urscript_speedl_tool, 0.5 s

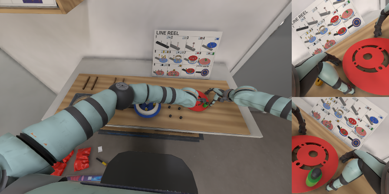R 383 558 363, -21 98 1, 4 0 100, 74, tips 13 -4 105, 18 83 105, 4 82 105. L 217 558 359, 21 98 1, 8 0 -100, 74, tips 13 4 104, 18 -82 106, 4 -82 105. Base. Camera 588, -1 83 56, 100 1 0

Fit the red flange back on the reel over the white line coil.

speedl(in_tool([0.010, -0.002, 0.009, 0.00, 0.00, 0.00]), a=5) # right
rq_move(21) # right
set_thumb([0.000, 0.000, 0.000]) # right
set_index([0.000, 0.000, 0.000]) # right
set_middle([0.000, 0.000, 0.000]) # right
speedl(in_tool([0.011, 0.001, 0.011, 0.00, 0.00, 0.00]), a=5) # left
rq_move(21) # left
set_thumb([0.000, 0.000, 0.000]) # left
set_index([0.000, 0.000, 0.000]) # left
set_middle([0.000, 0.000, 0.000]) # left
set_base([0.000, 0.000, 0.000])
